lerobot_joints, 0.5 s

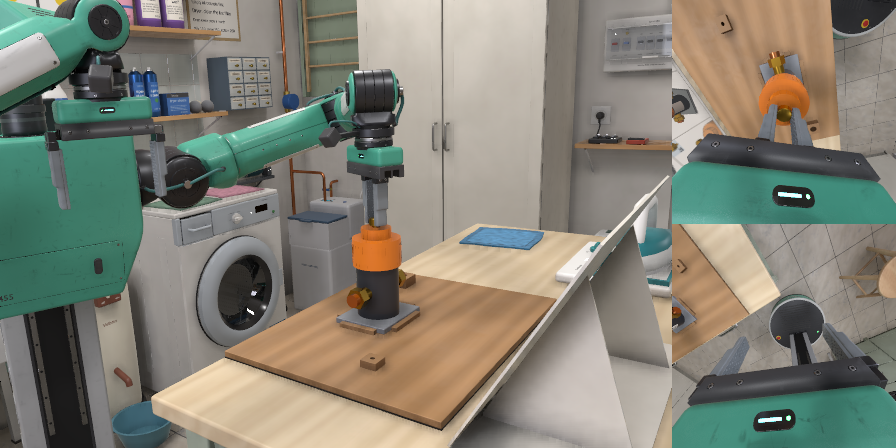R joints 101 6 -63 100 -73 115 -79, 420 61 292, 0 0 -100, 0 -100 0, 110. L joints -6 103 21 115 108 -97 -67, 432 476 194, 0 0 -100, -99 11 0, 20. Torso joints 575. Camera 1206 -100 413, -82 52 -23, 55 84 -5
{"right_j1.pos": 100.8, "right_j2.pos": 5.6, "right_j3.pos": -62.8, "right_j4.pos": 100.3, "right_j5.pos": -73.0, "right_j6.pos": 115.2, "right_j7.pos": -78.9, "right_grip.pos": 100, "left_j1.pos": -6.4, "left_j2.pos": 103.1, "left_j3.pos": 21.4, "left_j4.pos": 115.1, "left_j5.pos": 108.1, "left_j6.pos": -97.1, "left_j7.pos": -66.7, "left_grip.pos": 19, "t1.pos": 575.4}

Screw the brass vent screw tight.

{"right_j1.pos": 100.8, "right_j2.pos": 5.6, "right_j3.pos": -62.8, "right_j4.pos": 100.3, "right_j5.pos": -73.0, "right_j6.pos": 115.2, "right_j7.pos": -78.9, "right_grip.pos": 100, "left_j1.pos": -7.0, "left_j2.pos": 102.8, "left_j3.pos": 22.1, "left_j4.pos": 115.2, "left_j5.pos": 107.9, "left_j6.pos": -97.4, "left_j7.pos": -79.5, "left_grip.pos": 9, "t1.pos": 575.3}
